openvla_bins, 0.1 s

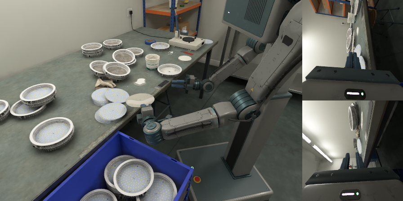R 141 -106 1159, -100 -6 2, -3 81 58, 18. L -38 32 899, -23 -46 86, 6 87 48, 1. Camera 1412, -1 -81 -59

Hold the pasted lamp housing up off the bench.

137 119 143 128 139 135 43 130 126 117 116 126 122 0
